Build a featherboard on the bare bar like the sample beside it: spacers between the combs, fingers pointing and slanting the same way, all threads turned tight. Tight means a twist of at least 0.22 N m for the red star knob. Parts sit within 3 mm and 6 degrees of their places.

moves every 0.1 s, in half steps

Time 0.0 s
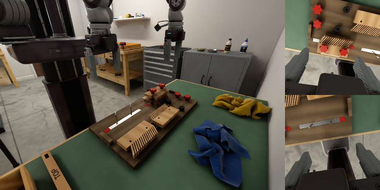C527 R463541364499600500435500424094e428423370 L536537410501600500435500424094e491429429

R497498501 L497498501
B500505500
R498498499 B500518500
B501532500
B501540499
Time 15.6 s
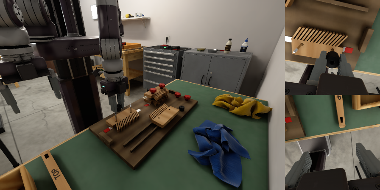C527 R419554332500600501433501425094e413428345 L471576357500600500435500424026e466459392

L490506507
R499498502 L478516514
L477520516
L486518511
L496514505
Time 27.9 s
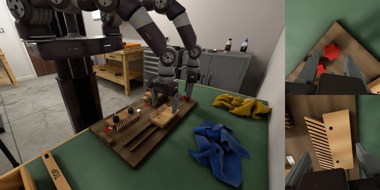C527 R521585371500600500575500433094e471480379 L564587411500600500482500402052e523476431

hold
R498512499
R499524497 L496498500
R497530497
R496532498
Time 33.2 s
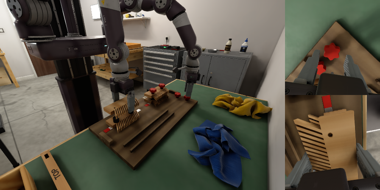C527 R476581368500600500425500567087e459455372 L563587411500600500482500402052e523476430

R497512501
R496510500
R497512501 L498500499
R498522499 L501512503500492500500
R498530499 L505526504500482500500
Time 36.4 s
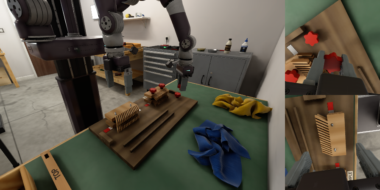C527 R472557365501600500419501559094e446434374 L548576403501600501516500401034e515461424

R405478439499428502500 L386498442499448502500
R391496431499416502500 L386498442500448500500
R385500428499410502500 L386500442500446500500
R383500429498410504500 L388500443499448502500
R383500429497410503500 L388498443497448501500
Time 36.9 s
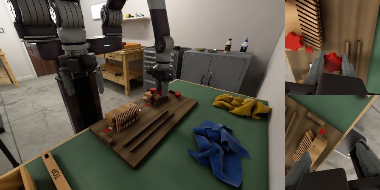C527 R444554348501600501401501486094e430429359 L518576388501600501561500421034e498456411

R388500432497414501500 L387500444498448499500
R393500436499420502500 L388498443500448500500
R409500448498434504500 L388500443499446502500
R437500465497452503500 L388500443497446501500
R464500482497472501500 L392500447497450501500
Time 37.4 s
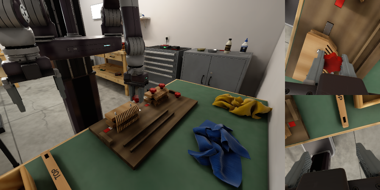C527 R420554333501600501430501429094e413429348 L488576372501600501591499459034e478456400

R484500493499488502500 L397500451499452502500
L415500459499460502500
L441500471499472502500
L466500483499484502500
L485498493
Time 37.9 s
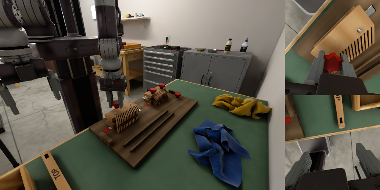C527 R418554331500600501434501425094e412429347 L469576362500600501599500488034e464458395

L496498500498498499500
hold
L501498503500500500500
hold
hold
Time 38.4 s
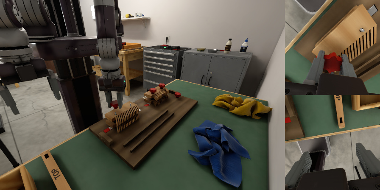C527 R418554331500600500434501425094e412429347 L468576362500600500600500490034e464458395

hold
R500498504
R502498505 L500498504
hold
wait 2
L500500500
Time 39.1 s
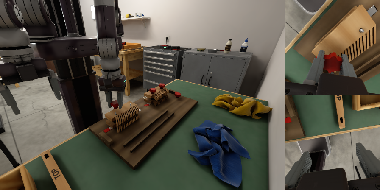C527 R419554332500600500434501425094e412429347 L468576362500600500599500490034e464458395

L499504497
L498506495
L499506493
L499504493
L499504493
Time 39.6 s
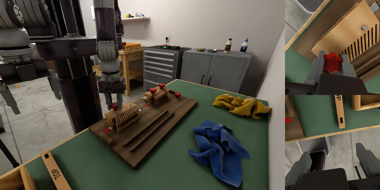C527 R419554332500600500434501425094e412429347 L468578360500600501599500490034e464460394

L498506495
L498508499
L499508502
L501510503
L501510503
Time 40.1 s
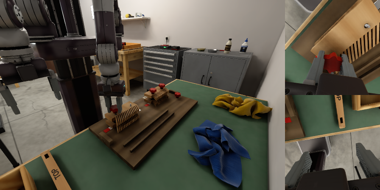C527 R419554332500600500434501425094e412429347 L468581359500600500599500490034e464463393

L501510503
L498508504500518500500
L499504502500560500500
R501498503 L499502502500596500500
L499502502500610500500
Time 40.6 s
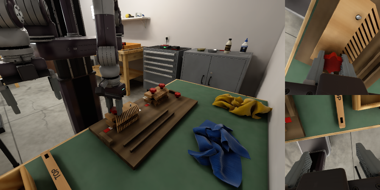C527 R419554332500600500434501425094e412429347 L468582359500600500588500453034e464464392

L499502502502612501500
L499502502502612501500
L498502504502612501500
L498502504502612501500
L498502504502612501500
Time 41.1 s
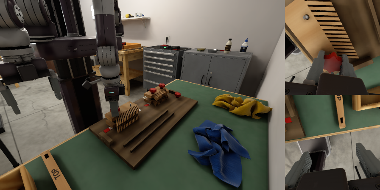C527 R419554332500600500434501425094e412429347 L468582359500600499504499400034e464464392

L498502504502612501500
L498502504502612501500
L498502504502612501500
L498502504502612501500
L498502504502614501500
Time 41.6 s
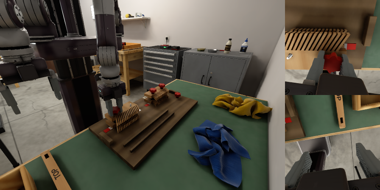C527 R419554332500600500434501425094e412429347 L468582359500600499416500445034e464464392

L498502504503614499500
L498502505503612499500
L498502504503612499500
L500502504503612499500
L500502504503612499500
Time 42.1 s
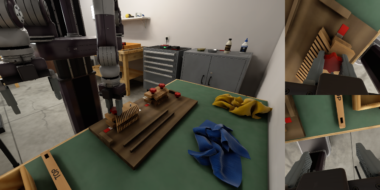C527 R419554332500600500434501425094e412429347 L468582359500600499411500545034e464464392

L500502504503612499500
L500502504503612499500
L500502504503614499500
L500502504501612498500
L500502504501612498500
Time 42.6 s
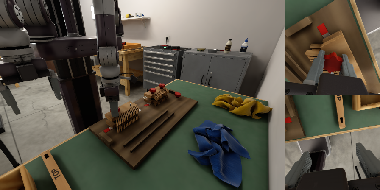C527 R419554332500600500434501425094e412429347 L468582359499600499483500599034e464464392

L500502504503612499500
L500502504503612499500
L500502504500612500500
L501502503500612500500
L501502503500596500500
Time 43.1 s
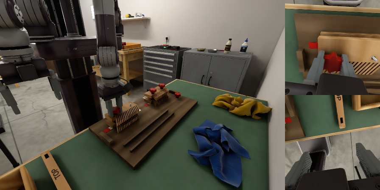C527 R419554332500600500434501425094e412429347 L468582359500600500582500557034e464464392

L501502503500554500500
hold
hold
L499500502501452498519
L499500502501402498500
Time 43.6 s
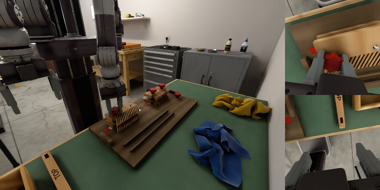C527 R419554332500600500434501425094e412429347 L468582359500600500587500548048e464464392

L501500503501382498500
L500498504499382497500
L498498504499382497500
L499498502498382499500
L501498503500382500500
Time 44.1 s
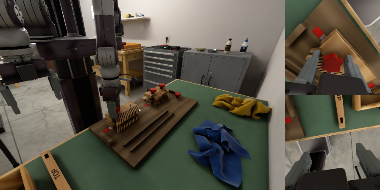C527 R419554332500600500434501425094e412429347 L468583359500600500507500600053e464464392

L501498503500382500500
L499498502501382498500
L499498502501382498500
L498498504499382497500
L500498504498382499500
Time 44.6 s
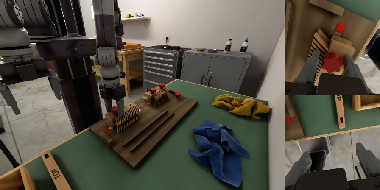C527 R419554332500600500434501425094e412429347 L468583359501600500409500541053e463464392

L501498503500382500500
L501498503500382500500
L499498502499382497500
L499498502499382497500
L499498502500382500500
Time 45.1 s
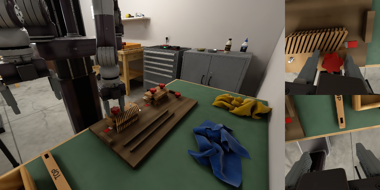C527 R419554332500600500434501425094e412429347 L468582359501600500422501437053e463464392

L499500502500382500500
L501500503498382499500
L501498503498380499500
L498498504499382497500
L498498504501382498500
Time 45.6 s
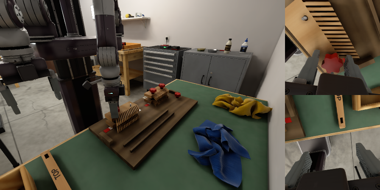C527 R419554332500600500434501425094e412429347 L468583359500600500522500402053e463464393

L499498502500382500500
L501498503498390499460
L501498503498432499460
L499498502500484500460
L499498502500544500490
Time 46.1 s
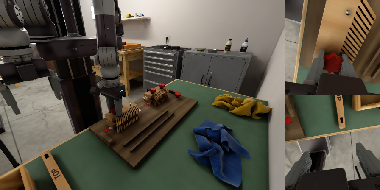C527 R419554332500600500434501425094e412429347 L468583359500600500582500442034e464464393

L499498502500592500490
L499498502500616500490
L499498502499620502500
L498498504501620503500
Re499500502 L498498504501618503500e501498492
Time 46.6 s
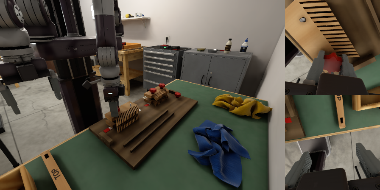C527 R419554332500600500434501425094e412429347 L468583359501600500495500400034e463464393

L498498504501618503500
L498498504501618503500
L498498504501618503500
L498498504501618503500
L498498504501618503500
